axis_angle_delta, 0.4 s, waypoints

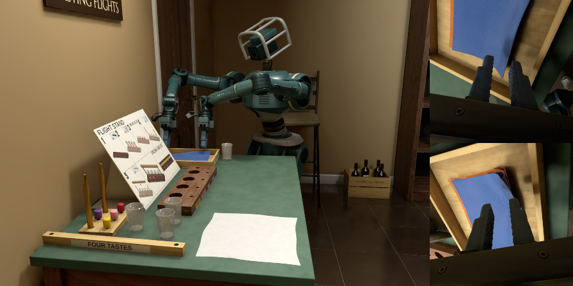R 594 -168 65, 35 23 -91, -75 -51 -42, 21. L 488 -17 65, 35 24 -91, -74 -52 -42, 21. Base. Camera 1611 1181 488, -68 -69 -25, -70 71 -3

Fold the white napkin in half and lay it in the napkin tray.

right position: -0.2 0.0 7.2; rotation: -0.52 0.85 0.02 9.9; gripper: 3.0
left position: -0.1 0.0 7.2; rotation: -0.56 0.83 0.00 9.7; gripper: 3.0
base: 0.0 0.0 0.0
